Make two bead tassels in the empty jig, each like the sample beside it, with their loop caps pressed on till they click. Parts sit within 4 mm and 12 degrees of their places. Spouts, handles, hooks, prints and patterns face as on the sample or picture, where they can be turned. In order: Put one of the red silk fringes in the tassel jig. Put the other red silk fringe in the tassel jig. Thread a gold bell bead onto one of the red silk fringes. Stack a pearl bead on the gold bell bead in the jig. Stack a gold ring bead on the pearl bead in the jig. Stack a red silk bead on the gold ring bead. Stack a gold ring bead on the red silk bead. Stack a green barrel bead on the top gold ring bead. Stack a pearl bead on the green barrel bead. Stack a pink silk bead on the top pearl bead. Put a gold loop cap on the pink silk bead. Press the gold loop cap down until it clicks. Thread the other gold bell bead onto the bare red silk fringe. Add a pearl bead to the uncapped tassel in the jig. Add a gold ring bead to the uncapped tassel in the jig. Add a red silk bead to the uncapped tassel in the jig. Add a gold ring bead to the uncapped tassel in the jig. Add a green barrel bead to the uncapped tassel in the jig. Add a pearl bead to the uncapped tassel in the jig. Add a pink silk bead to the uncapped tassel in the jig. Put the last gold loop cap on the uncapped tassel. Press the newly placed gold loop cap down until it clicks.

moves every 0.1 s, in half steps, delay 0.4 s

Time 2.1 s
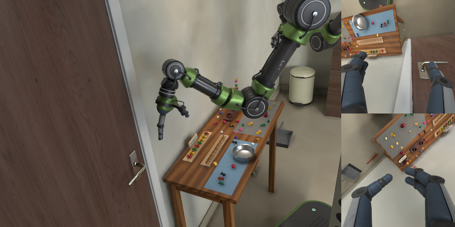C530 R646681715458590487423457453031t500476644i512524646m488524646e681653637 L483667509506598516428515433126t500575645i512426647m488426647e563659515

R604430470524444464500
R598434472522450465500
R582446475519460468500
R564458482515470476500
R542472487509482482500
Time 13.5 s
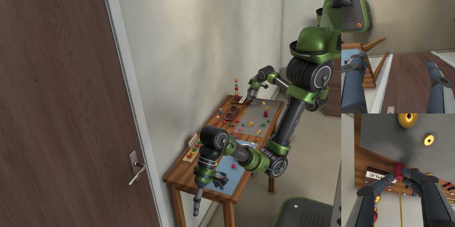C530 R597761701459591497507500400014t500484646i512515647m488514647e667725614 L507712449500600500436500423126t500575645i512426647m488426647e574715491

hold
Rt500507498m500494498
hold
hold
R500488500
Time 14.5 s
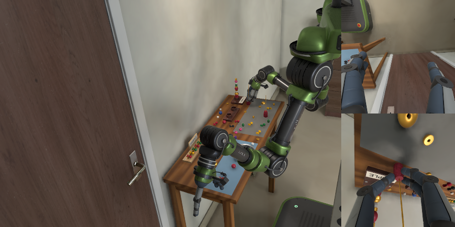C530 R597760701459591497507500400012t500485645i512515647m488514647e667725614 L507712449500600500436500423126t500575645i512426647m488426647e574715491

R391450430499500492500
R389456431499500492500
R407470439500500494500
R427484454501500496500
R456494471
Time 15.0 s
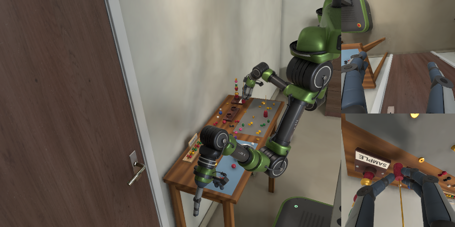C530 R586752694462592497507500400012t500485645i512515647m488514647e664725616 L507712449500600500436500423126t500575645i512426647m488426647e574715491

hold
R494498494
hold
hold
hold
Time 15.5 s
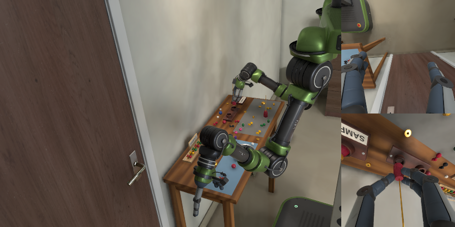C530 R570747684466594498506500400012t500485645i512515647m488514647e655723618 L507712449500600500436500423126t500575645i512426647m488426647e574715491

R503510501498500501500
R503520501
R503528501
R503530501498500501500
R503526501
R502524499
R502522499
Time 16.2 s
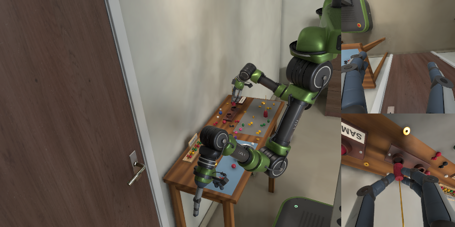C530 R569748684465594497506499400012t500485645i512515647m488514647e655723618 L507712449500600500436500423126t500575645i512426647m488426647e574715491

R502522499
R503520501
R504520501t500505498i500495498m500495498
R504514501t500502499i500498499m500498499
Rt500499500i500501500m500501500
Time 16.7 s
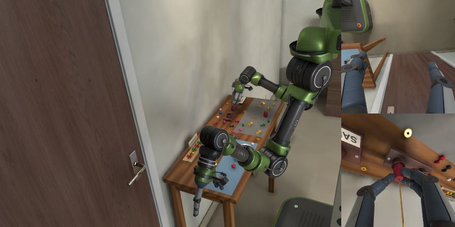C530 R569754684465594496506498400012t500485645i512515647m488514647e656723617 L507712449500600500436500423126t500575645i512426647m488426647e574715491

R502502499t500498500i500502500m500502500
Rt500497500i500504500m500504500
Rt500496500i500505500m500505500
Rt500491500i500510500m500510500
Rt500492500i500508500
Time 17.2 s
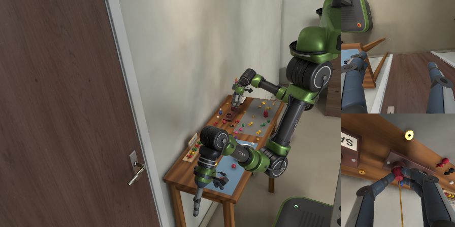C530 R569757684465594496506498400013t500484645i512515647m488514646e657724617 L507712449500600500436500423126t500575645i512426647m488426647e574715491

Rt500494500
hold
hold
hold
R503486501t500499500m500501500
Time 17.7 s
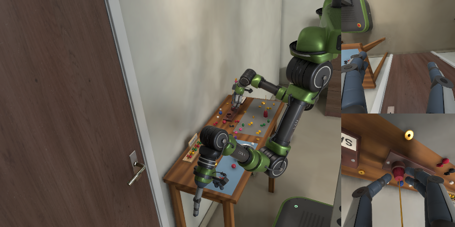C530 R569757684465594496506499400031t500476645i512524647m488524647e657724617 L507712449500600500436500423126t500575645i512426647m488426647e574715491

R503472501503500501500
R503444501
R503420501
R502392499
R502370499
R502362499
R504368499
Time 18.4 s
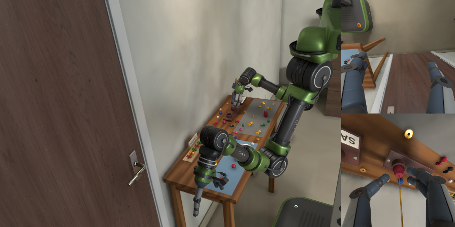C530 R569754684465594497506499400037t500472645i512526647m488527647e656723617 L507712449500600500436500423126t500575645i512426647m488426647e574715491

R509394495500502500500
R516424484498504501500
R532458463498512501500
R548484439499520503500
R568502410499530503500
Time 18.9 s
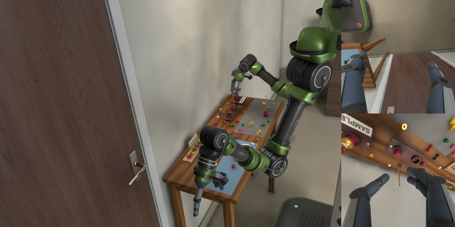C530 R569731684465594498506500400037t500472645i512526647m488527647e650721622 L507712449500600500436500423126t500575645i512426647m488426647e574715491

R581514391501536502500
R587518380501540502500
R593524378501540504500
R596530380499542504500
R599538385499544504500
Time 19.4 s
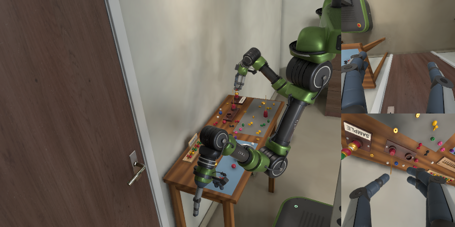C530 R575722676464593500498500400037t500472645i512526647m488527647e652722619 L507712449500600500436500423126t500575645i512426647m488426647e574715491

R605548400499546503500
R608558420501546502500
R609574449501544502500
R607588479501544502500
R601596509501540502500
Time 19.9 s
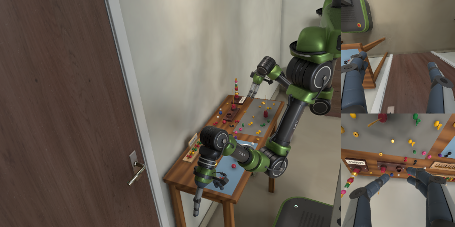C530 R592727654463592511471500404037t500472645i512526647m488527647e673726604 L507712449500600500436500423126t500575645i512426647m488426647e574715491

R591598530501536502500
R572586536500528500500
R554568534500520500500
R534542524500512500500
hold
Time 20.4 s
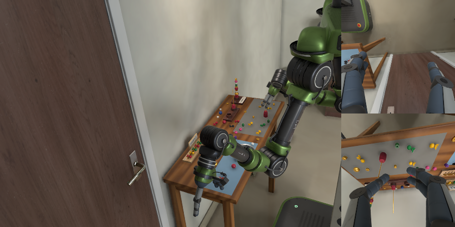C530 R612741645466591522444499417037t500472645i512526647m488527647e699722598 L507712449500600500436500423126t500575645i512426647m488426647e574715491

hold
hold
hold
hold
R492508507
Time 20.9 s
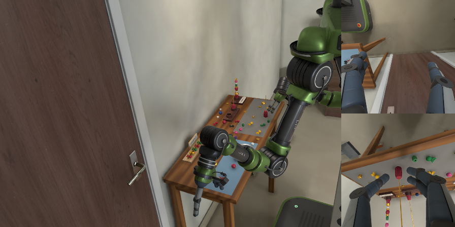C530 R622753650469591527434499425037t500472645i512526647m488527647e706718591 L507712449500600500436500423126t500575645i512426647m488426647e574715491

R484516514
R474526524
R470530530
R468530530
R470528530
R476522523
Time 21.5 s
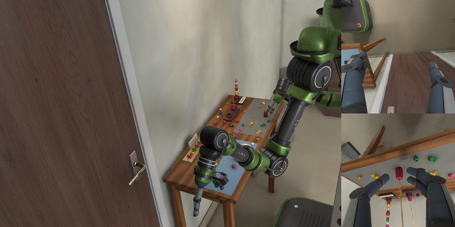C530 R621754651469591527433499425037t500472645i512526647m488527647e705719591 L507712449500600500436500423126t500575645i512426647m488426647e574715491

R483518519
R489510512
hold
hold
R503500501t500504500i500495500m500496500
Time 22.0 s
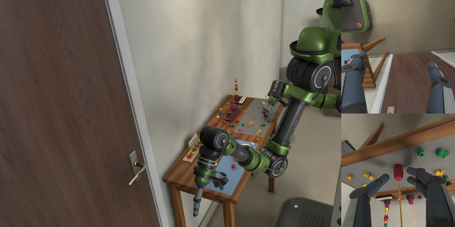C530 R615760657469591527433499425037t500472645i512526647m488527647e698721593 L507712449500600500436500423126t500575645i512426647m488426647e574715491

Rt500505500i500494500m500495500
Ri500494500m500495500
Rt500505500i500494500m500495500
Rt500505500i500494500m500495500
Rt500505500i500494500m500495500
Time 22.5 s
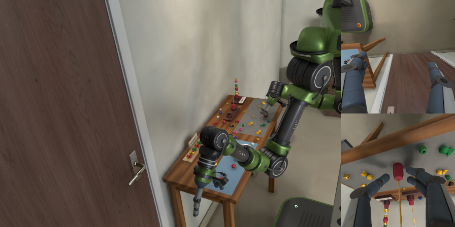C530 R614761658469591527433499425034t500474645i512524647m488525647e696722593 L507712449500600500436500423126t500575645i512426647m488426647e574715491

Rt500505500i500494500m500495500
Rt500505500i500494500m500495500
Rt500499500i500499499m500495500
Rt500499500m500495500
Rm500495500
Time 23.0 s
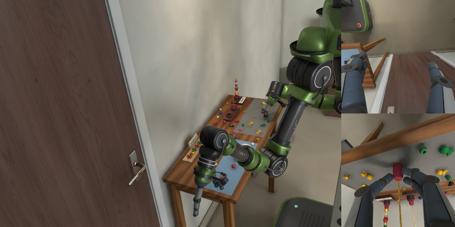C530 R614761658469591527433499425019t500481645i512516647m488518647e696722593 L507712449500600500436500423126t500575645i512426647m488426647e574715491

Rt500501500i500499500m500499500
Rt500505498i500496499m500498498
Rt500509497i500494498m500495498
Rt500511496i500492497m500493497
Rt500507498i500494498m500494498
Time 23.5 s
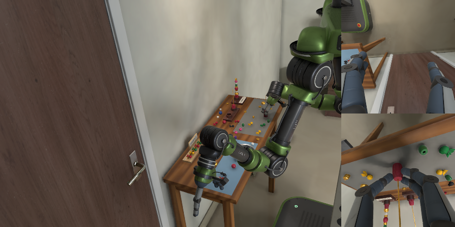C530 R614761658469591527433499425015t500481646i512514647m488512647e696722593 L507712449500600500436500423126t500575645i512426647m488426647e574715491

hold
hold
R500488500
R496474501500498500500
R476460504500490500500
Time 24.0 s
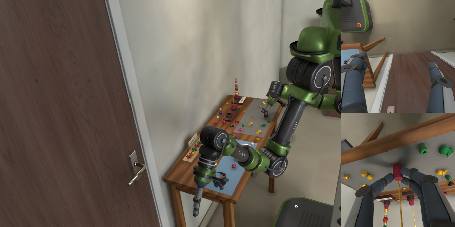C530 R614761658469591527433499425013t500483645i512513646m488512647e696722593 L507712449500600500436500423126t500575645i512426647m488426647e574715491

R452454508499480498500
R419452511499468496500
R393452514499458496500
R371458513499450496500
R361464515497448497500
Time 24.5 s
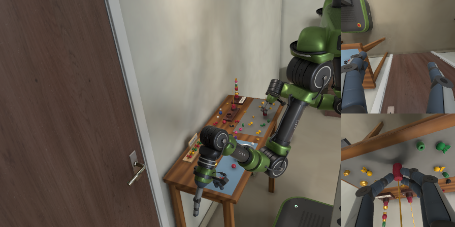C530 R612757658469591526435500424013t500483645i512513646m488512647e695722594 L507712449500600500436500423126t500575645i512426647m488426647e574715491

R355470515497446497500
R354474519499448496500
R356480525499448496500t500508497m500493497
R364484529499452498500t500509497i500493497
R387492529499460498500t500510496i500492497m500492497
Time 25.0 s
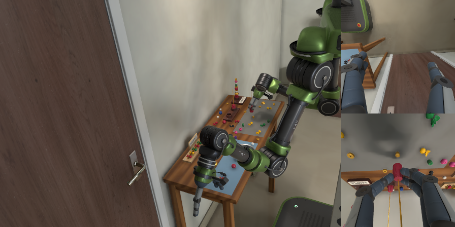C530 R590750660466593515459500409013t500483645i512513646m488512647e679725602 L507712449500600500436500423126t500575645i512426647m488426647e574715491

R416498525500468500500
R451502517500480500500
hold
Rt500506498i500494498m500494498
hold
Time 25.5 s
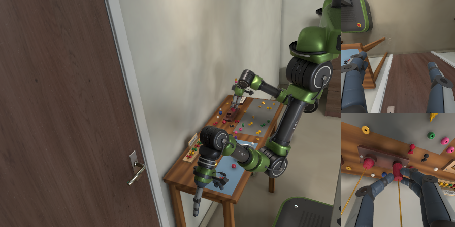C530 R564747664466594503490500401012t500483645i512513646m488512646e657724611 L507712449500600500436500423126t500575645i512426647m488426647e574715491

hold
hold
R502510499498500501500
R502520499496500501500
R502530499
R502532499497500503500
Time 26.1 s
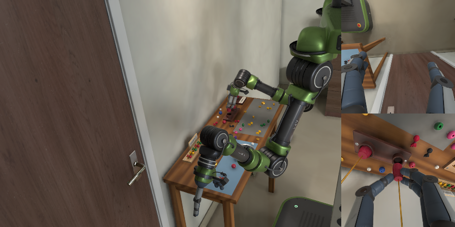C530 R559747665465594501496500400012t500483645i512513646m488512646e652723614 L507712449500600500436500423126t500575645i512426647m488426647e574715491

R502528499
R502526499
R502522499
R503522501
R503520501
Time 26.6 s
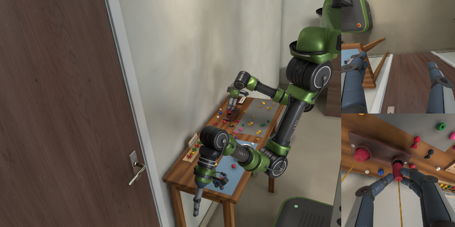C530 R559751665465594500497498400012t500483645i512513646m488512646e653723614 L507712449500600500436500423126t500575645i512426647m488426647e574715491

R503520501t500505499i500496499m500496499
Rt500502500i500499500m500498500
Rt500499500i500501500m500501500
Rt500498500i500502500m500502500
Rt500497500i500503500m500503500
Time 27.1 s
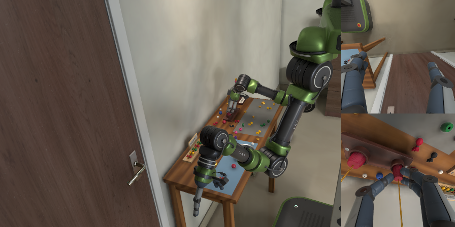C530 R559756665464593499497498400012t500483645i512513646m488512646e654724613 L507712449500600500436500423126t500575645i512426647m488426647e574715491

Rt500496500i500504500m500504500
Rt500492500i500511500m500512500
Rt500494500i500509500
Rt500496500
Ri500503500
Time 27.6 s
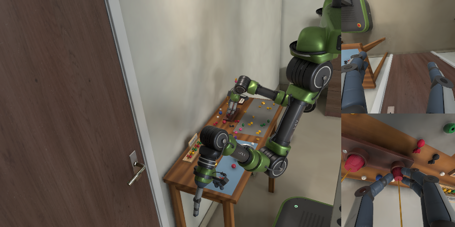C530 R559757665464593499496498400016t500481645i512515647m488514647e655724613 L507712449500600500436500423126t500575645i512426647m488426647e574715491

Rt500499500
hold
hold
R504488499502500499500
R504474499504500499500
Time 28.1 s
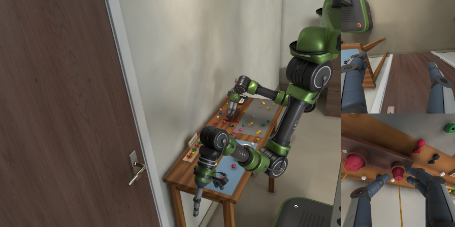C530 R559757665464593499496498400036t500473646i512526647m488526647e655724613 L507712449500600500436500423126t500575645i512426647m488426647e574715491

R502452499
R503428501
R503402501
R503380501
R503368501
R503366501
R504384501
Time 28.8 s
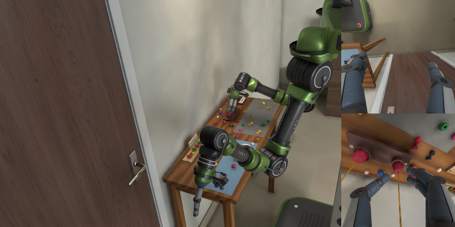C530 R559750665465594501496500400036t500473646i512526647m488526647e654723613 L507712449500600500436500423126t500575645i512426647m488426647e574715491

R512406504501500496500
R530436513500498489500
R552458526500496481500
R578478542498494471500
R599486554498492463500
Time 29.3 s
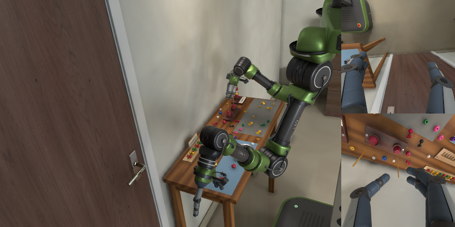C530 R559727665465594501496500400036t500473646i512526647m488526647e645721617 L507712449500600500436500423126t500575645i512426647m488426647e574715491

R610492561498490458500
R612496558501490460500
R596496551501492466500
R577498539502494474500
R549498525500496483500
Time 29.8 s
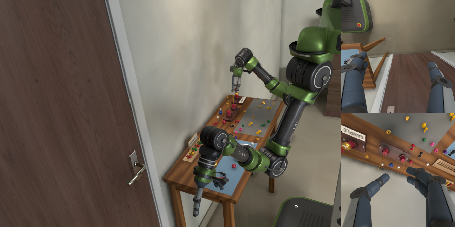C530 R571720672479598500500500400036t500473646i512526647m488526647e641719621 L507712449500600500436500423126t500575645i512426647m488426647e574715491

hold
hold
hold
hold
hold
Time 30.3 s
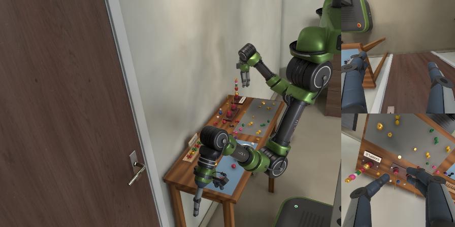C530 R587719680499600500504500400036t500473646i512526647m488526647e643718625 L507712449500600500436500423126t500575645i512426647m488426647e574715491

Rt500493502i500507502m500507502
Rt500477504i500522504m500522504
Rt500465502i500533502m500535502
Rt500465499i500539498m500535498
Rt500473496i500528496m500528496
hold
Rm500507498
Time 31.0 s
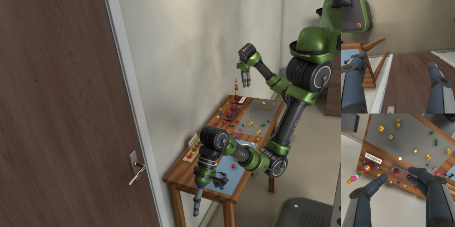C530 R587719681500600500505500400044t500469647i512530648m488530648e643718625 L507712449500600500436500423126t500575645i512426647m488426647e574715491

hold
R504502501t500503500i500497500m500496500
R515514505500498500500t500512500i500489500m500489500
R530530513500496500500i500489500m500489500
R554554526500492500500t500510499i500490499m500490499
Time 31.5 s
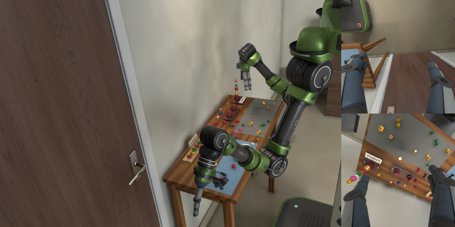C530 R587719681500600500505500400126t500425646i512573647m488573647e643718625 L507712449500600500436500423126t500575645i512426647m488426647e574715491

R572576536500490500500t500510499i500490499m500490499
R587594544500488500500t500511500i500489500m500490500
R595604547500486500500t500512500i500488500m500489500
R597610549500486500500t500512498i500488498m500488498
R597612549500486500500t500511494i500488494m500489495
R595610547501486502500t500513487i500487487m500488488
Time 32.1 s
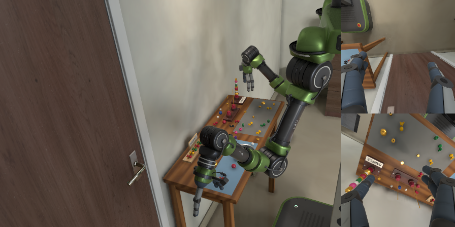C530 R593726684500600500508500400100t500441646i512558647m488558647e649721623 L507712449500600500436500423126t500575645i512426647m488426647e574715491

R587608542501488502500t500513486i500488486m500488486
R566594532t500511490i500490490m500489489
R546578522502494499500t500511496i500490496m500490495
R525550512t500500499i500500499m500500499
R513528506t500505498i500496499m500496499
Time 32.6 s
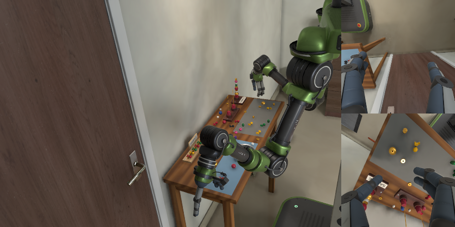C530 R610746693500600499517499401061t500460639i512538640m488539641e664725615 L507712449500600500436500423126t500575645i512426647m488426647e574715491

Rt500501500i500499500m500499500
Rt500505498i500496499m500497499
Rt500502500i500497500m500497500
Ri500499500m500498500
R502502499i500499500m500498500
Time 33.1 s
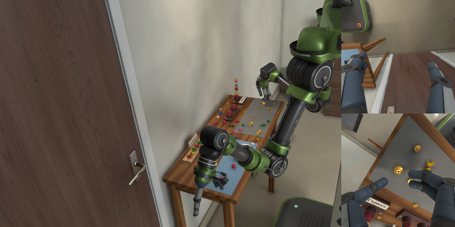C530 R619761698500600500521500402039t500472630i512527631m488528631e669725611 L507712449500600500436500423126t500575645i512426647m488426647e574715491

R502514499t500501500i500499500
R504528499t500500501i500500501m500500501
R504540499m500499500
R503546497
R502540499i500499500
R502532499
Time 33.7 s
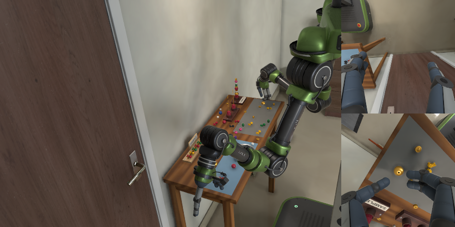C530 R619761698500600500521500402031t500476629i512523630m488524630e669725610 L507712449500600500436500423126t500575645i512426647m488426647e574715491

R502522499
R502518499
R502512499
hold
hold
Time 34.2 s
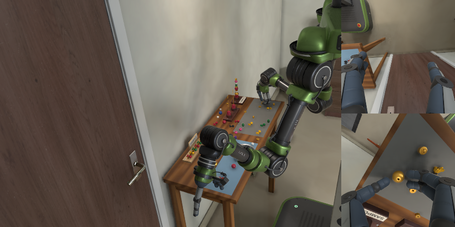C530 R619769698500600500521500402031t500475630i512523631m488523630e670726609 L507712449500600500436500423126t500575645i512426647m488426647e574715491

Rt500504500i500495499m500496500
Rt500505500m500495500
Ri500495500m500495500
Rt500505500i500495500m500495500
Rt500504500i500495500m500495500
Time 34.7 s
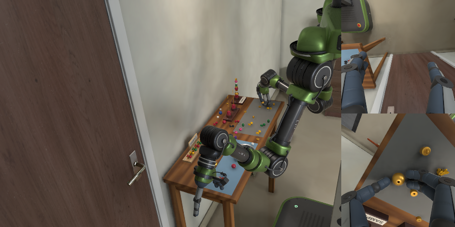C530 R619771698500600500521500402030t500476629i512523631m488523630e670726609 L507712449500600500436500423126t500575645i512426647m488426647e574715491

Rt500499501i500499500m500498500
Rt500501499i500499499m500499499
Rt500502499
Rt500503499i500498499m500499499
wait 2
R504490499498500501500
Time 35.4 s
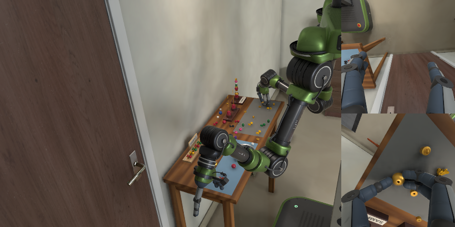C530 R619771697500600500521500402019t500481629i512517631m488517631e670726609 L507712449500600500436500423126t500575645i512426647m488426647e574715491

R502474499
R496446499
R482420498
R464396494
R447382489
R434374487
R427372485
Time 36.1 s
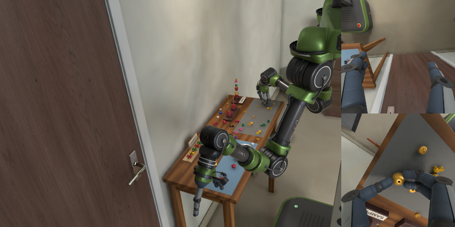C530 R619767697500600500521500402018t500482629i512516631m488517630e670726609 L507712449500600500436500423126t500575645i512426647m488426647e574715491

R424370484498500501500
R424370484
R426374483
R429382485
R440400487
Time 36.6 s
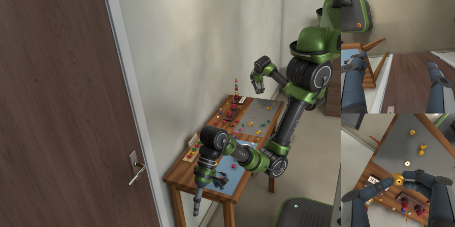C530 R608744695500600500521500402018t500482629i512516631m488517630e663724616 L507712449500600500436500423126t500575645i512426647m488426647e574715491

R454422491
R475452494
R489474498
hold
hold
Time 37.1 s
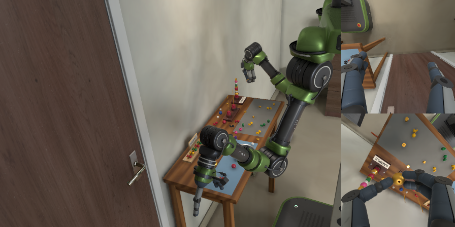C530 R594722692500600499521499402018t500482629i512516631m488517630e649720628 L507712449500600500436500423126t500575645i512426647m488426647e574715491

hold
hold
R488502496
R471504489
R443508477
R422510470
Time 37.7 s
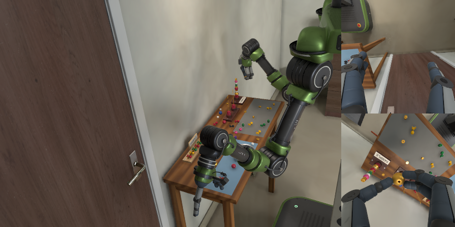C530 R592717692500600499521499402018t500482629i512516631m488517630e644717631 L507712449500600500436500423126t500575645i512426647m488426647e574715491

R407512465
R404514462
R414512466
R433508473
R460504482
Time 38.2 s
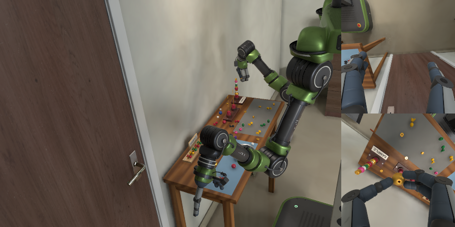C530 R583719689500600499521499402018t500482629i512516631m488517630e641716630 L507712449500600500436500423126t500575645i512426647m488426647e574715491

R480502492
R495500498501500502500
hold
hold
hold
